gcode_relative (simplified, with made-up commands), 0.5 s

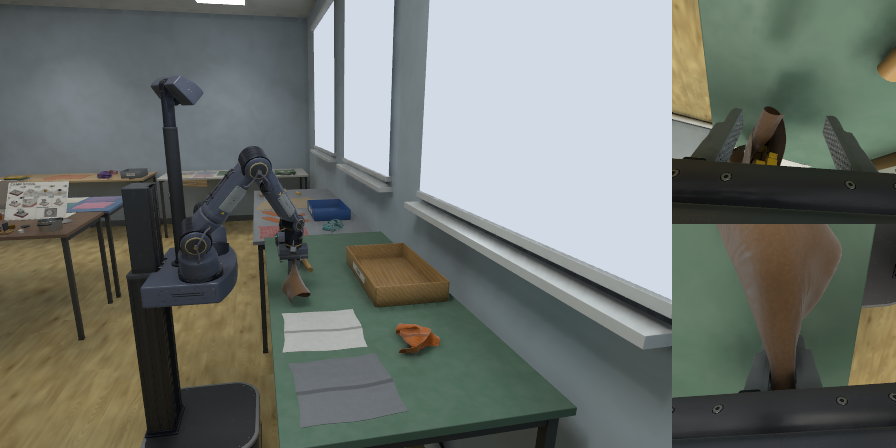R 409 -71 87, 0 15 -99, -100 -1 0, 16. L 407 101 87, 6 -55 -84, 96 25 -9, 77. Base. Camera 312 -1622 688, 17 95 -25, 99 -17 0

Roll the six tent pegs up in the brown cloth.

T1 G91 G1 X0.1 Y0.4 Z0.0 A0.0 B0.0 C0.0 S8.9
T2 G91 G1 X-1.9 Y-2.4 Z-20.8 A-6.4 B-6.5 C-11.7 S80.3
